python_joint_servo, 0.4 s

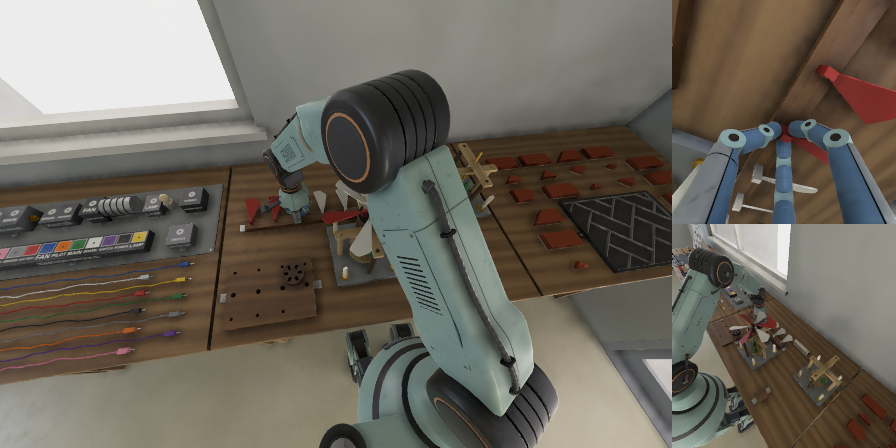R joints -28 38 91 -7 43 33, 464 264 41, 1 0 -100, 100 -1 1, 10, tips 0 -12 147, 13 8 147, -11 6 147. Torso joints 239. Base. Camera 41 200 671, 51 -7 -86, -15 -99 0
arm.servo_j([-0.495, 0.655, 1.580, -0.114, 0.756, 0.580])
arm.gripper.move(0.010)
arm.move_thumb(0.000, -0.012, 0.147)
arm.move_index(0.013, 0.008, 0.147)
arm.move_middle(-0.011, 0.006, 0.147)
torso.move(0.239)
base.move(0.000, 0.000, 0.000)

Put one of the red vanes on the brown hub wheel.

arm.servo_j([-0.495, 0.654, 1.582, -0.114, 0.755, 0.580])
arm.gripper.move(0.000)
arm.move_thumb(0.000, -0.004, 0.143)
arm.move_index(0.003, 0.003, 0.142)
arm.move_middle(-0.001, 0.000, 0.142)
